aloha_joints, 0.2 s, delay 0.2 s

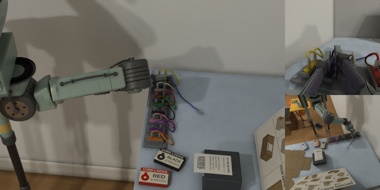R joints 2 101 -129 123 5 -113 -47, 712 283 45, 100 6 3, 6 -100 -1, 7. Torso joints 605. Base. Camera 507 -970 1015, 8 76 -64, 100 -10 0
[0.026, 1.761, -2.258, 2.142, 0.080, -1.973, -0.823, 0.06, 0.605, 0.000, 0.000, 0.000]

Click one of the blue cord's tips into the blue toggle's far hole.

[0.041, 1.771, -2.241, 2.162, 0.103, -1.959, -0.833, 0.17, 0.605, 0.000, 0.000, 0.000]
